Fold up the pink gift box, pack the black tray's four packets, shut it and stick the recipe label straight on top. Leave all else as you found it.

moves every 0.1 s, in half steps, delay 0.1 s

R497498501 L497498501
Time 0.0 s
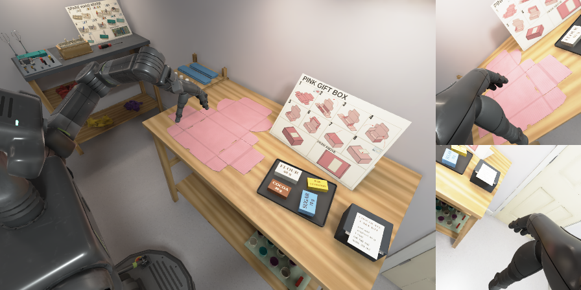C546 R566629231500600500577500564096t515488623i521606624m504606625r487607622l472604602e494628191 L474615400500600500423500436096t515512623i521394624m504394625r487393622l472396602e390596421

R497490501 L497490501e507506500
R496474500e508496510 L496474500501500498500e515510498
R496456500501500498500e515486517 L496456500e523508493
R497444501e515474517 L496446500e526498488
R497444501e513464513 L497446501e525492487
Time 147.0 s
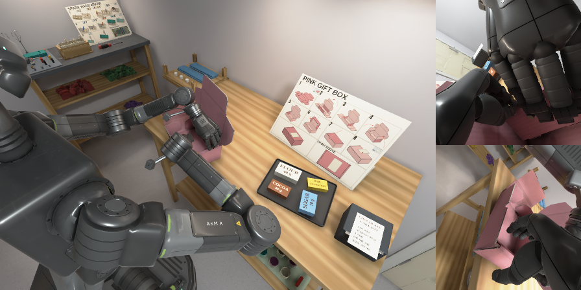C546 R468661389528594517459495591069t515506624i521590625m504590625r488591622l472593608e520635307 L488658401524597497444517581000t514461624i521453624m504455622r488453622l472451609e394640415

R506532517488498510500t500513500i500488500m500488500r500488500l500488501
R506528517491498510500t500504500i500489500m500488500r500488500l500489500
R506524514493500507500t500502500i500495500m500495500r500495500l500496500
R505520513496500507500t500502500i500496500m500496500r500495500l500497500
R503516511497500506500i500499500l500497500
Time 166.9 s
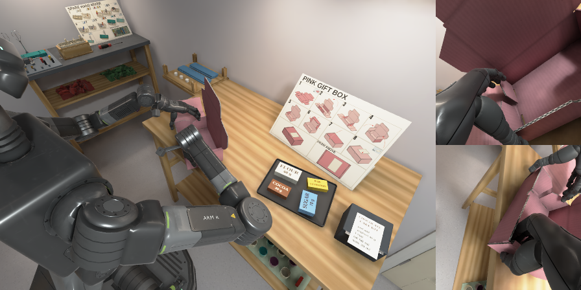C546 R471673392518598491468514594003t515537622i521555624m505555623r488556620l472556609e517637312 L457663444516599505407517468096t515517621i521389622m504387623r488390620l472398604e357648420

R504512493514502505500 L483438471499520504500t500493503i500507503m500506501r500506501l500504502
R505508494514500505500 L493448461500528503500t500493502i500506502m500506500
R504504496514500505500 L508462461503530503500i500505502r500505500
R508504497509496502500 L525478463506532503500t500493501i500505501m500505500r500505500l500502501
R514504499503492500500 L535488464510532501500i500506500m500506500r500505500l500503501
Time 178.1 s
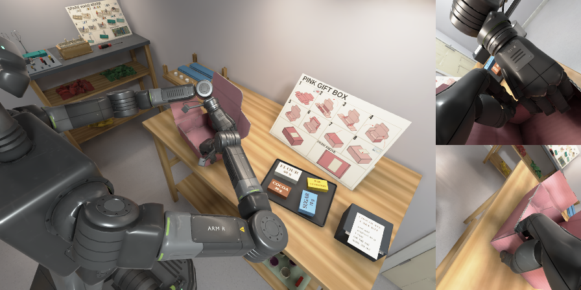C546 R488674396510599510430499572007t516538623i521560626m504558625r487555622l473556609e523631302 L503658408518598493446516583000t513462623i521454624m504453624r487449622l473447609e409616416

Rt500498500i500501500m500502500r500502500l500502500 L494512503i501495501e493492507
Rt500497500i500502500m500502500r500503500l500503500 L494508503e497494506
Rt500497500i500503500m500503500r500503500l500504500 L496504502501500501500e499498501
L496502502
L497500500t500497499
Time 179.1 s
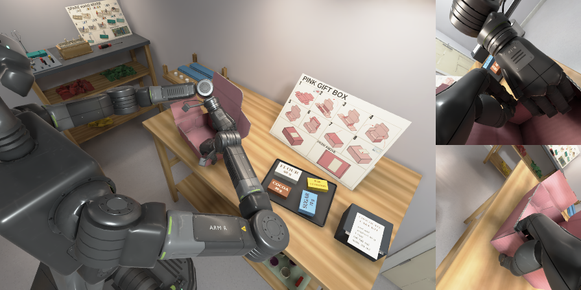C546 R488674396510599510430499572018t515531624i521566626m504564625r487565622l473566609e523631302 L502658408517598494446514583000t513461623i522452625m504451625r487450622l472448609e409614418

Ri500498499
L497506500
L499510499
L497512500
Ri500498500
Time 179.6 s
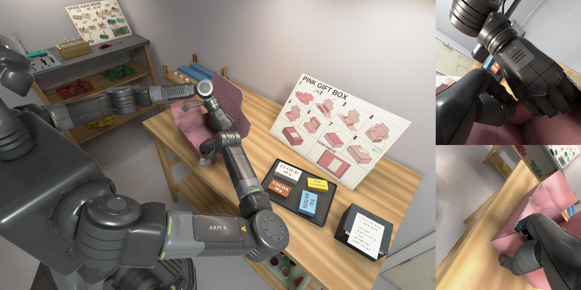C546 R488674396510599510430500572018t515531624i521565625m504564625r487565622l473567609e523631302 L502658408517598494446515583000t514461624i521452625m504452625r487453622l473451610e409614417

Ri500498500
Ri500498500 L497510500
Rt500499501r500499500
Rt500503500i500499500m500496500r500494500l500496500
Rt500504500i500501500
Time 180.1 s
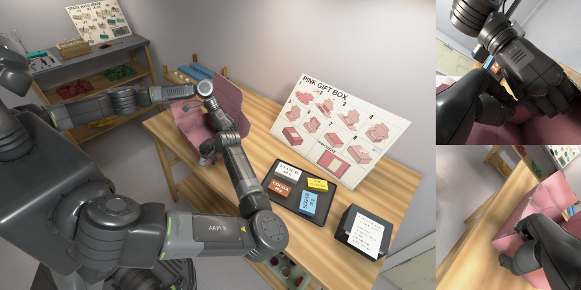C546 R488674396510599510430499572018t515531624i521564625m504564625r487564622l473567609e523631302 L502658408517598493446515583000t514461624i521452625m504452625r487453622l473451610e409614417

Rt500505500m500496500r500494500l500496500
Rt500504500m500501500r500494500l500496500
Rt500504500m500501500r500494500l500496500
Rt500504500r500499499l500496500
Rt500504500l500496500
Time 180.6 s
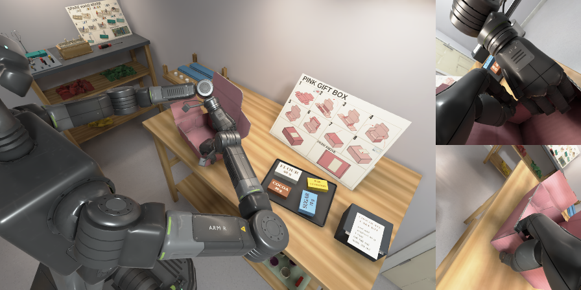C546 R488674396510599510430499572011t515537624i521565625m504562625r487556622l473559609e523631302 L502658408517598494446515583000t514461624i521452625m504452625r487453622l473451610e409614417

Rt500504499i500497500m500499500r500502499l500501500
Rt501509496i500494498m500497499
Rt501515493i499491497m501496498r501499499
Rt501515494r501498499
Rm500497499
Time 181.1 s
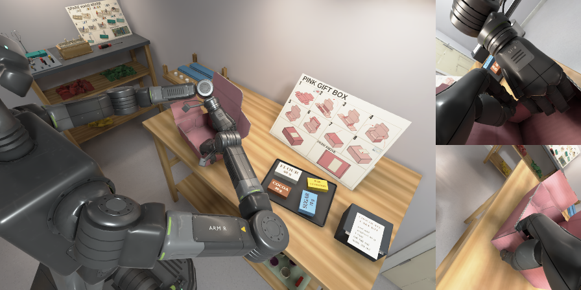C546 R488674396510599510430500572005t516541623i521562625m504560624r488557621l473560609e523631302 L502658408517598494446515583000t514461624i521453625m504453625r487453622l473451610e409614417

R496498499r500499500
Li501497501
R497498500
R497500500 Lt500497499
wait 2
L492486500t500499499i501496501m500498500r500498500l499499500
L486462506500496500500t497521503i502475505m498475504r497475504l492479503
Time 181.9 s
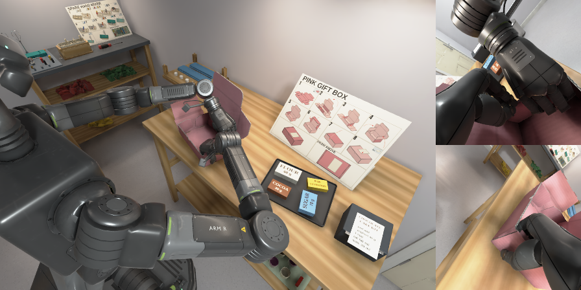C546 R488675396510599510430499572005t515541623i520562624m504560624r488557621l473560609e523631302 L503658408517598494446515583000t513461624i522452625m504452625r487453622l473451610e409614418

L469452525503484497500t498553498i504446500m498443498r497441498l491448494
R497498500499500499500 L450460543504470496500t501567487i501424484m500427484r499426483l497433476e416488559
L436468555505462494500t500553481i499445480m501449482r502449482l504452476
L436472555503460494500t504528484i496471483r504477487l505477481
L445484545500460497500i497491491m501491493r502490493l503493492
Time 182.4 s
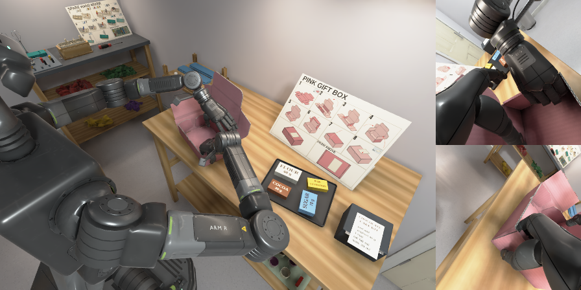C546 R488674396510599510430500572005t515541623i520562625m504560624r488557621l473560609e523631302 L493649417520598501430514570096t512532612i524374613m504376613r486376610l467380590e389611430

L455496532494460500500t502503496l501496495
Rt501512496m500496499r500498499 L461502524493460502500i500499498m500497498r500497497
R499500499 L461504524493460502500t499500499l500497496
L461502524493460502500t497499500
L460502526492460503500t498499500i499501500e448486512
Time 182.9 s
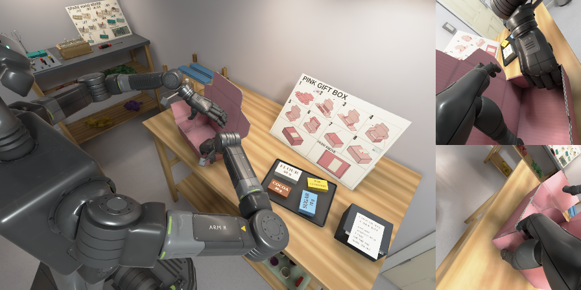C546 R488674396510599510430500572005t515541624i520562625m503559625r487557621l473560609e523631302 L482649425519598504410516541096t515537606i522369607m504370608r487370604l470376585e373610435

Ri500493498l500499500 L460502526492460503500t501500500e451484509
L461504524493460502500e455486508
L464506524494460500500
L469510525494460500500
L470512527496460499500
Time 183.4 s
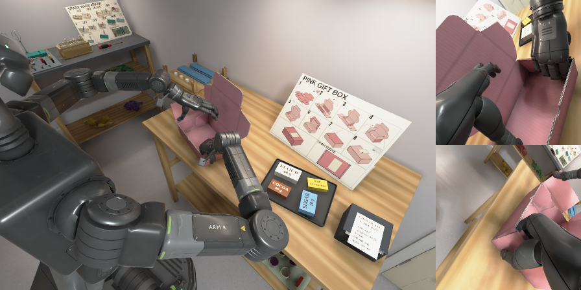C546 R488674396510599510430500572005t515541624i520562625m503559625r487557621l473559609e523631302 L473650432517599504402517507096t515537607i521370607m504370608r487369604l470376585e362608437

L473514527497460500500
L473514527497460500500
L471512525497460500500
L471512525497460500500
L471512525497458500500
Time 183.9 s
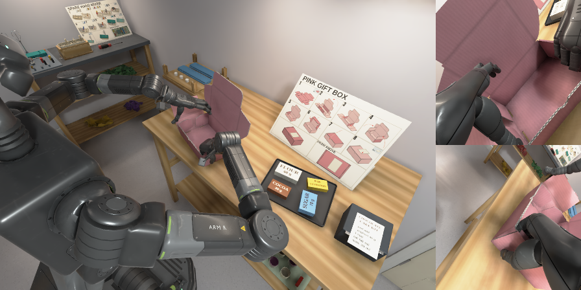C546 R488674396510599510430500572005t515541624i520562625m503559625r487557621l473559609e523631302 L466654439515599506405517473096t515537607i521370607m504370608r487369604l470376584e356610437

L473514527497458500500
L474512525499462499500
L484508515499476499500
hold
Rm501495498
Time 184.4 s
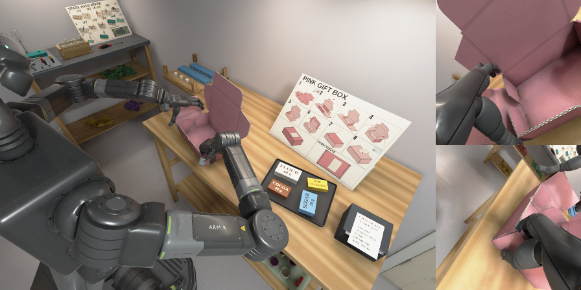C546 R488674396510599510430500572005t515541624i520562624m503559625r487557621l473559609e523631302 L460657445514599508417516446096t515537607i521370607m504370608r487369604l470376584e354614436

L499498499
hold
Rt500506498i500497499m500498499r500499500 L500506500t500495504i500505504m500505504r500505505l502505506
Rt499500500i499500500m499500500r500500501 L504520501
R499498499500504500500t500499500i500501500m500501500r500501500l500501500 L507530504500500503500i500505504m500505504l501504504e513508498
R499496501500512500500t500499500i500502500m500502500r500502500l500502500 L512528505t500497502i501504503m500503503r500503503e514504499
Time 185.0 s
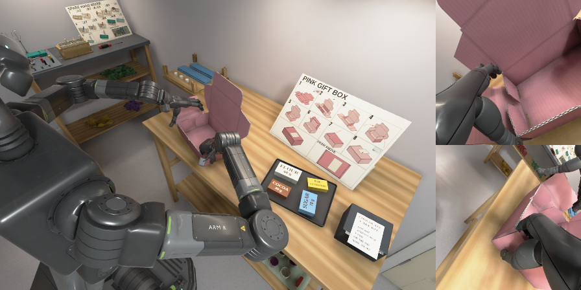C546 R488674396510599510430500572006t515540624i520563625m503560625r487557622l473559609e523631302 L461660445514599508417516446096t515532610i521375611m504374612r487374609l471380590e355615436

R499494504500518500500t500498500i500502500m500502500r500503499l500503500 L515522508t500498502
R497494506500522500500t500498500i500503500m500503500r500503500l500503500 L515522508i501500500m500501500
R497492506500522500500t500497499m500503500r500503500l500503500 L510516507t500494504i500503502m500503501
R497492506500522500500i500501500m500503500r500502500 Lt500499501i500499499m500500501r500502501l500498498
R499492504500518500500i500498500m500501500r500501499 L499506501t500495503i499501501m500501501r500505503l500501501
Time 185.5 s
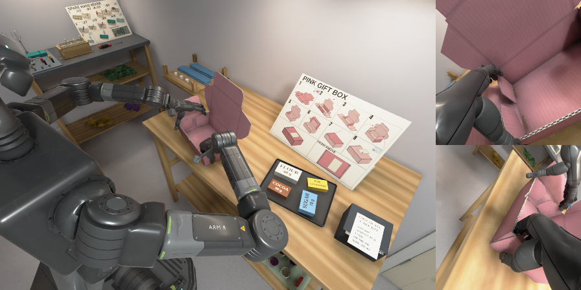C546 R488673398511599507444500583017t515534624i520567625m504565625r487563622l473564609e522632302 L464664447513599508417515446096t515530613i521379613m504377614r487376611l472383593e359616435

Ri500497500 Lr500505503
Ri500496500m500498500 Lt500495503i500502502m500503502r500504503l500502502
Rt501503500i500496500 Lm500503501
Rr500498500 Lt500497501i500501500m500502501
Rt501504499i500497499 Lt500499501
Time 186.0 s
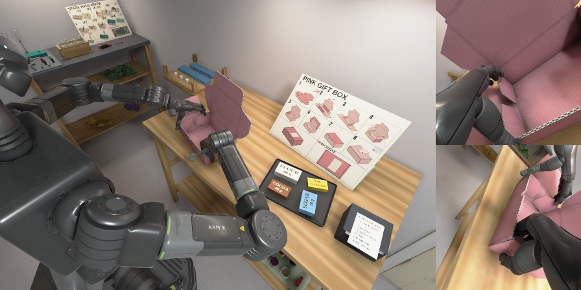C546 R488673398511599507448500585015t515534624i520563625m504564625r487563621l473564609e522632302 L464664447513599509417516446096t515527614i521380615m504378615r488382615l472385595e359616435

Lt500501500i500499499m500501501
R500496500i500497499 Lt500502499i500498499
Rt500504499 Lt500502499
Lt500501499
Lt500501499
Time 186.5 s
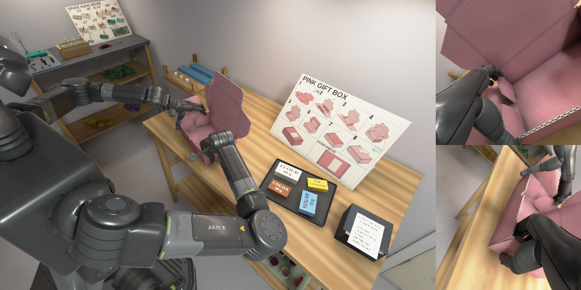C546 R488673398512599507448500585013t515535624i520561624m504564625r487562621l473564609e522632302 L464664447513599509417516446096t515529614i521378613m504377615r488382615l472385595e359616435

Rt501505500i501498500 Li500499500
Rt501505499
Lt500497502i500501501
Ri500498499 L497506497t501495503i500503501m500503501
L496508496t501494503i500503502m500504502r500501501l500501501
Rt500505499i499498499 L493510496i500503501r500502501
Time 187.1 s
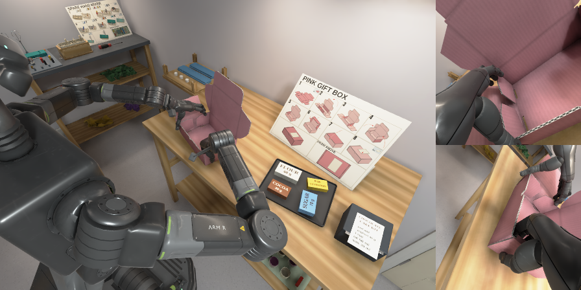C546 R488673398512599507448500585012t516535624i521561625m504564625r487562621l473564609e522632302 L464665447513599509417516447096t514527614i521380614m503377614r488382615l472386595e359616435

L493512496t501496502i500502501
L493512496t500496502m501505503l500501501
Rt500505498 L493514496
Li500501501r500501501
Ll500501501
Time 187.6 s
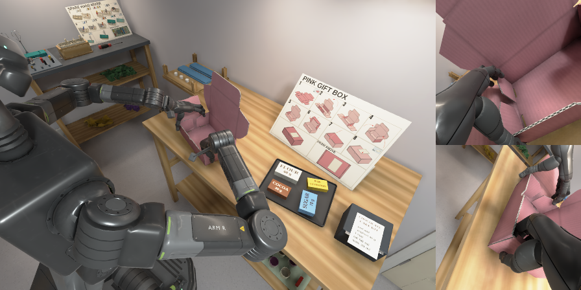C546 R488673398512599507448500585011t516536624i520561624m504564625r487562621l473564609e522632302 L464665447514598510417518447096t514522616i521382616m504376614r488384616l472387596e357617435

Lt501498501i500501501m500506503r500501501
Li500501501m500507504r500501501l500501501
Rt499504499 Li500501501
Lt500498501l500501501
R501498501 Li500501501m500507504r500501500
L497512497i500501501m500507504r500501501l500501501
R503496500 Lt501498501i500502501m500508504r500502501
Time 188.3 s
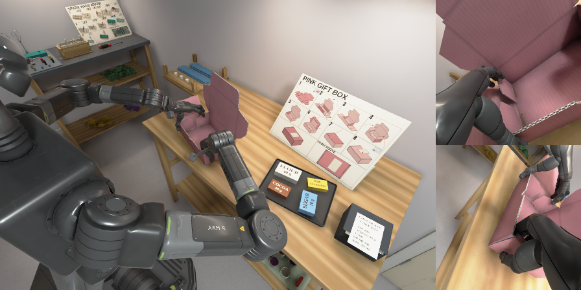C546 R488673398512599507448500585011t515536624i520561624m504564625r487562621l473564609e522632302 L464665447515598510417518447096t515520618i521384618m503377615r488386618l472389598e357617435

Ri500499500 L496514499l500502501
R501496499 Lt500497501i500502501m501509504
Lt500498501m501508504
Rt500503499i500499499
R500498500 L497516497r500501501
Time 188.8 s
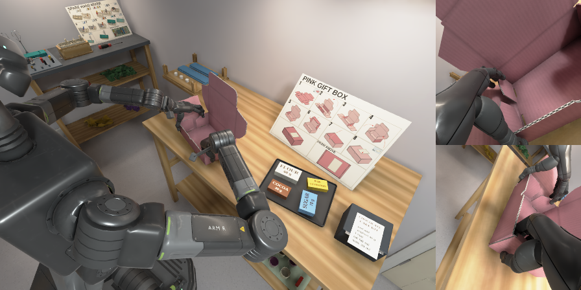C546 R488672398512599507448500585011t515537624i520561625m504564625r487562621l473564609e522631302 L463665447515598510417519447096t515517619i521386619m504379616r488388619l472391599e357618435

Lm500507504l499501501
Rt500502499
Li500501500
Rt501501499i500498500 Lt500499501m501508504r500501500
L497516500
hold
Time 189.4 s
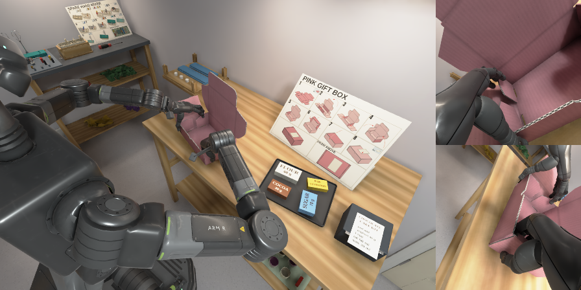C546 R488672398512599507448500585011t515537623i520561624m504564625r487562621l473564609e522631302 L463665447516598511417519447096t514517620i521387619m503379617r488389620l472392600e357618435

Rt500501500r501499500 Li500500501
L499516501
Lt501498501i500501501m500508504r500501501l500501501
Lt500497501i500502501
Rr500499500
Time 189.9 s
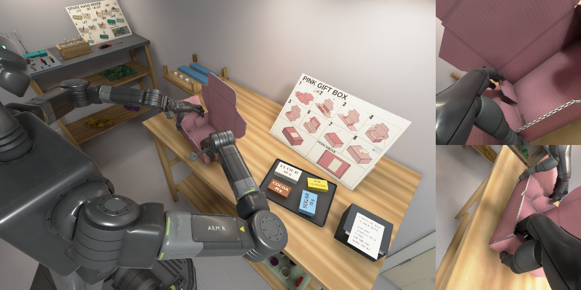C546 R488672398512599507448500585011t515537623i520561625m504564625r488562621l473564609e522631302 L464665447516598511417519447096t515517620i521388620m504380617r488390620l472392600e357618435

Rt500500501 Lm500508504l500501501
Rt500496501i500501500r500501500l499500500
R500500503i501502501m500495500l499496500 Lr499501500
R499502504501498499500 Lt500498500
R499504504t499500500i500501500m501500500r500501500 Li500501500m500508504
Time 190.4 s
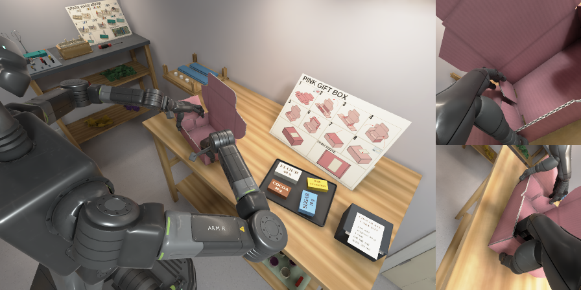C546 R488672398512599507448500585014t515533624i521563625m503561626r488563621l472561609e522631302 L464665447516598511417519447096t515515620i520389621m504381618r487391620l472394601e357618435

R500506503t500507498i500497499m501500499r499500500
R501508501t501513496i500494498m500498498r500499500 Lt500499501
R500508500t502515495i500493498m500496498 Lt500498501
R499508501t501513496 Lt500497501
R499510504r500499500 Lt500499500
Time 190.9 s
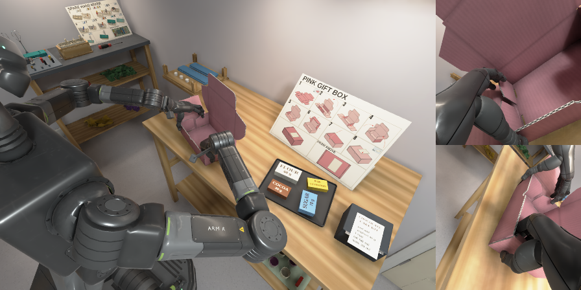C546 R488674398512599508447500585006t515539623i521559624m504560624r488562621l472560609e522632302 L464665447516598511417519447096t515514621i520390621m503381619r487391620l472394601e357618435

R499512504 Ll500501500
R499514504r500499500 Lt500498501
R499516504 Lt500497501i500501501m501509504
R499516504r500499500 Lt500496501i500502501m501510504
Lt501495501r500501501
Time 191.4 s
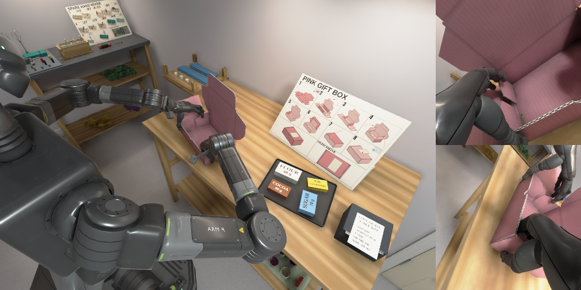C546 R488675398512599508447500585006t515539623i521559624m504560624r488561621l472560609e522633302 L464665447516598511417519447096t514512621i520391621m503380619r487391620l473398603e357618435

Rr500499500 Lt501494501i500503501m501511504
Lt501494502m501512504
Rr500499500 Lt500493502i500503501
Lt500492502m500513505l499498499
R499508501t502515494i499495498m500497499r500498500 Lt501490502i500503501m500514505r500501500
R500508500t504525489i499489496m500494498r500497499 Lt501489502i500503501m500515505
R501506499t504527487i499487495m500493497r500496499 L499516499495500506500t501486503i500506503m500520507r500502500l500501500
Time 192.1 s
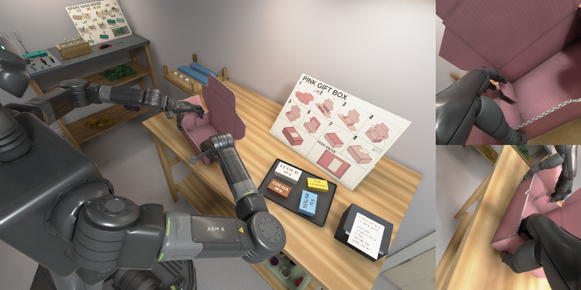C546 R488675398512599508447500585005t515540622i521559624m504559624r488560621l472560609e522633302 L463665447516598511417519447096t514509622i520396623m504379619r487393621l472396602e357618435

R503504497 Lt501483504i500507503m500521507r500505500l500503502
R504504498i500486495m501492497r500496498l500499500 Lt501487504i500504502m501520507
R504504498r501495498 L499518501t501493502i501499500m501518506
Lt501497501i501495499m501516505
Rl501498500 Lt501499500i500495499
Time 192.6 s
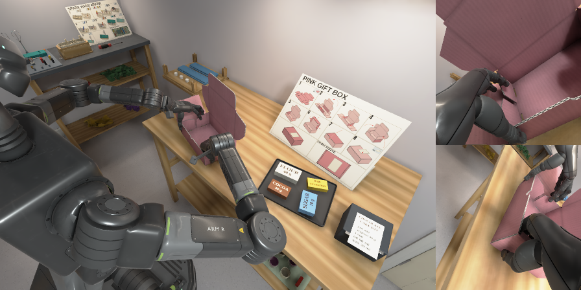C546 R488675398512599508447500585004t515541622i522559624m505560624r488560621l472560609e522633302 L463665447516598511417519447096t514508624i521401626m504380621r487398621l472399604e357618435

Lt501500500i500495499m500514505
Lt500501500
Lt500501500i500498499
R503504497 Lt500501500
Li500498499m500512504
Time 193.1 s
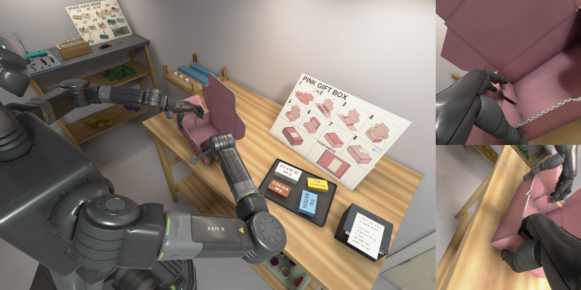C546 R488675398512599508447500585004t515541622i522559624m505560624r488560621l473559609e522633302 L464665447517598511417520447096t514513623i521397625m504382621r487398621l472399604e357618435

Lt501500500
hold
Li500495498
R503508497
R503514497
R504520496
R504526496
R505528494t504525488m500491496l500498499
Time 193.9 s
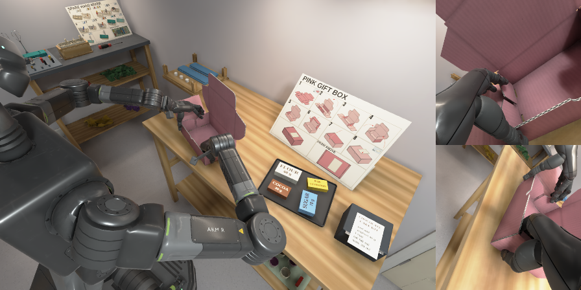C546 R488676398512599510447498585003t515541622i522559624m505559624r488559621l473559609e522633301 L464665447517598511417520447096t515513622i521397625m503381621r487398621l472399604e357618435

Rt504527486m500493497r500496499 Lm501509502r500492499l500496498
Lt500501499i500495497l500494496
hold
Lm500510504
R504524496 L499508499t500502500i501494498m500512505l500498499
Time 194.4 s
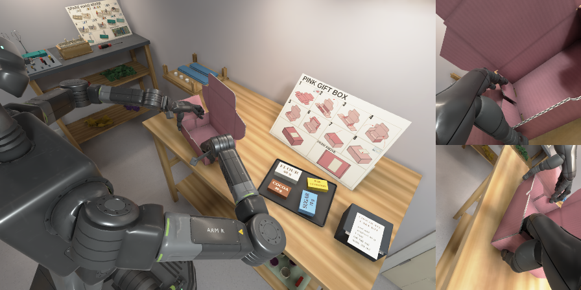C546 R488676398512599510447498585003t515541622i522559624m505560624r488560621l472559609e522633301 L464665447516598511417520447096t515514622i520396625m504380620r487390621l473396602e357618435

R503518497499500501500 L497474497m500515505
R503514497500500500500 L494456497i500496498m501517505
R503512497 L497462497i500499499m500512503l499497498
L499486499m500499500
Lm500495499
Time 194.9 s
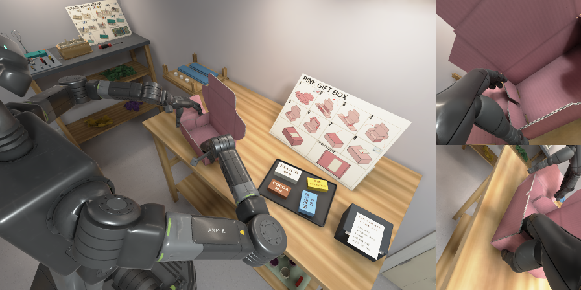C546 R489675398512599511446498584003t515541622i522559624m505560624r488560622l473559609e522633300 L463659446513599509417516447096t515516622i521391622m504396625r487390621l472394601e357614436

hold
R500498500500500500500 L500500500500500500500m500497499
hold
R500500500
hold
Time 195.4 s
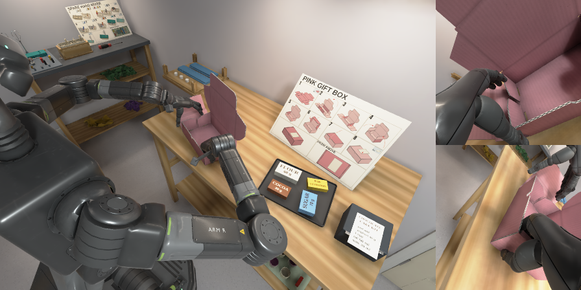C546 R489675398512599510446498584003t516541622i522559624m505559624r488559622l473559609e522633300 L463659447513599508417516447096t515516622i521391622m504390624r487390621l472393601e357614436

hold
R498502496 L471460487503512497500
R498502496499502499500 L445424477503526494500
L427408474504534493500
R497500497 L424424477502534491500
R497500494500498500500 L416446497504532484500
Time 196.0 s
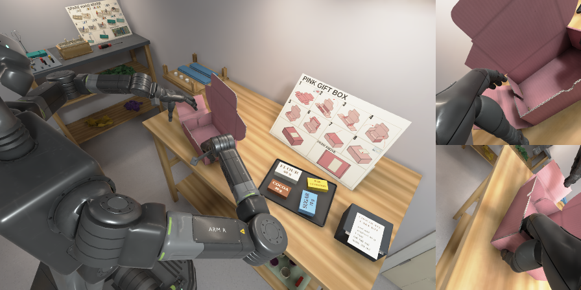C546 R489675398512599510447498585003t516541622i522560624m505560624r488559622l473559609e522633300 L451644442519598508409521464096t515516622i521391622m504390624r487390620l472393601e341607435

R498500493500494500500 L407468516505530477500
R497500489501490499500 L401482529506528473500
R498500487501488499500 L402484530506528473500
R498500485500488500500 L422496529503526476500
R499500486500486500500 L439508531500524479500
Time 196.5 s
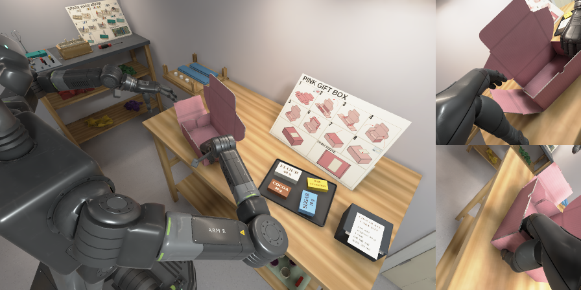C546 R488675396511599511441498581003t516541622i522560625m505559624r488558621l473558608e522632299 L431639447539592506409539486096t515516622i521391622m504390624r487390620l472393601e313605424

R498500485500486500500 L455526532501526482500e475536477
R498500485501484499500 L462540536501532482500e494556486
R498500485501486499500 L466550537499534480500
R499500489500488500500 L469550537499534480500
R501500490500490500500t502526486 L475550534499534480500
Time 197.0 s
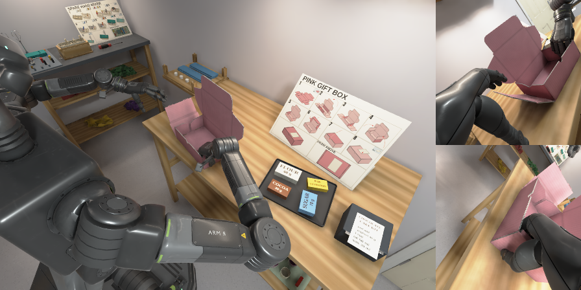C546 R487675393510599512432498573003t516541622i522560625m505559624r488558621l473558608e523631297 L421647456553584494416554508096t515515622i521391622m504390624r487390620l472393601e312616421

R501500493 L481554529498534482500
R500504494500496500500 L498558520496530483500e564568510
R501510496500498500500 L515562508497526486500e575576507
R501518496 L520550499497518489500e564562501
R503524494 L513526498
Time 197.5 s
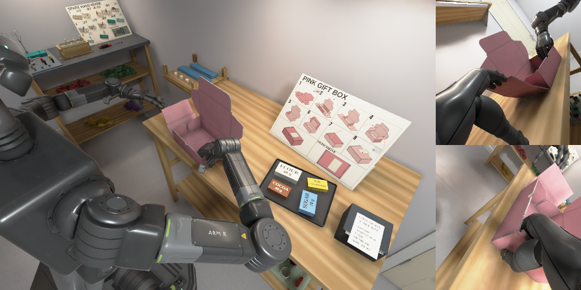C546 R487675392509599513429498570003t516542622i522560625m505559624r488558621l473558608e523631296 L420662460562575477430566526096t515515622i521391622m504390624r487390620l472393601e327633423

R503526494
R503526494
R503526494
hold
hold
hold
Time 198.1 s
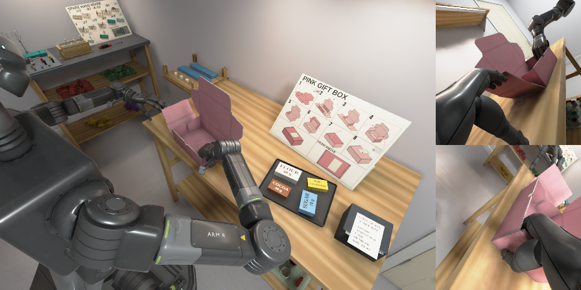C546 R487676392509599514429497570003t516542622i522560624m505559624r488558621l473558608e523631296 L420663460563574476431567527096t515515622i521391622m504390624r487390620l472393601e328634423

hold
L504498501
L507498501
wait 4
Lt500499500i500501501m500501500
Lt500498501i500502502m500502501r500501500
Lt500498501i500503502r500502501l500501500
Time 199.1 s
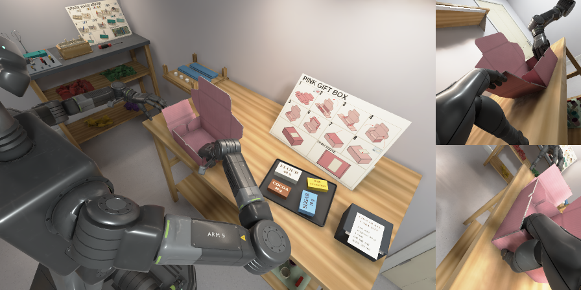C546 R487676392509599514429497570003t516542622i522560624m505559624r488558621l473558608e523631296 L421663460563574476431567527096t515515622i521391623m504391624r487390620l472393601e328634423

Lt500498501i500503501m500502501r500502501l500502501
Lr500502501
Ll499499500
hold
hold
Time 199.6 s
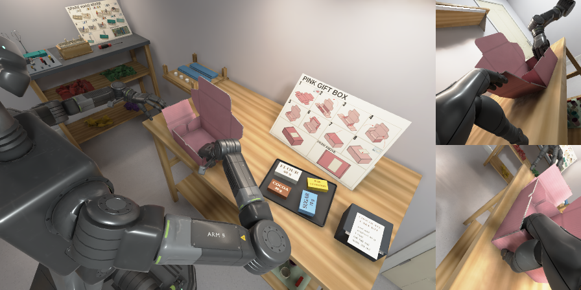C546 R487676392509599514429497570003t516542622i522560624m505559624r488558621l473558608e523631296 L421663460563574476431567527096t515513623i521394624m504393625r487393622l472397603e328634423

L531512507500506500500t500495501i500507501m500506500r500505500l500503502
L560518511499512501500l500503502
L575502498499516501500t500494501i500505501m500506500r500505500
L569476481500518500500t499494501i500503500m500501500r500504500l500503502
L561466466501520499500t499498500i500501500m500502500
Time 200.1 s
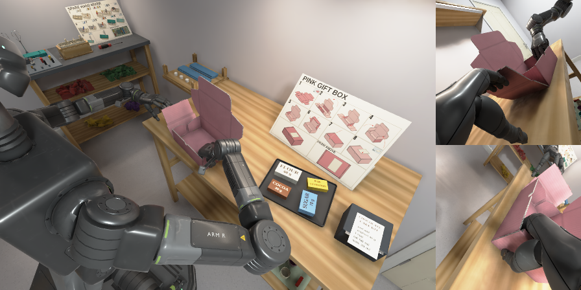C546 R487676392509599514429497570003t516542622i522560624m505559624r488558621l473558608e523631296 L431664460560574470433567532091t516506624i521401625m504400625r487399622l472399604e343635427

L561468460500522497500
L558478458497522497500
L559484459497520497500i500498500e553494508
L552490464500518500500
L545494468501518501500
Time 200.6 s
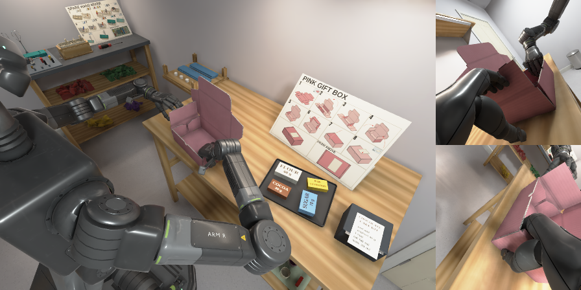C546 R487676392509599514429497570003t516542622i522560624m504559624r488558621l473558608e523631296 L445658450556572459442569543088t515505624i521402625m504401625r487401622l472401605e355634429

L538504473502516504500
L533510476504512504500
L520510484503506503500
hold
L504502498
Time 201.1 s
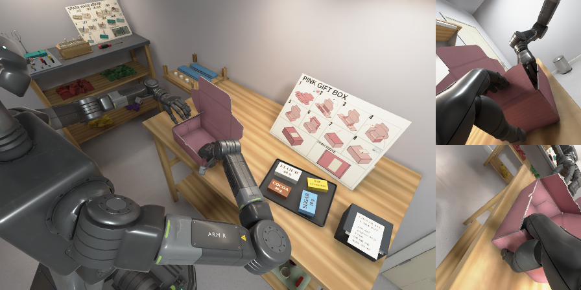C546 R487676392509599514429497570003t516542622i522560624m504559624r488558621l473558608e523631296 L452659445550574455445567550088t515505624i521402625m504401625r487401622l472401605e363634429

hold
hold
L512506490503502503500t500498500i501500500m500502500r500501500l500499499
L520510481504504504500t500492500i500506500m500508500r500506500l500503502
L524514476506506508500t500494500i500511500m500511500r500511500l500506503
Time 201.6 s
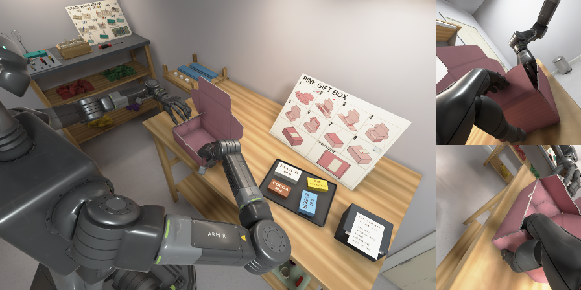C546 R487676392509599514429497570003t516542622i522560624m504559624r488558621l473558608e523631296 L453660443549575455445567551086t515504624i521403626m504402625r488402622l472401605e364634429

L519514482509506511500t500494500i500504500m500506501r500505500l500508503
L516516488512506514500t500495500i500504500m500505501r500505500l501506502
L512514492515504513500t500494500m500501500r500502500
L510514495516504515500t501487500i500507500m500503500
L506510497515504513500t501490500i500505500r500505500l500504501
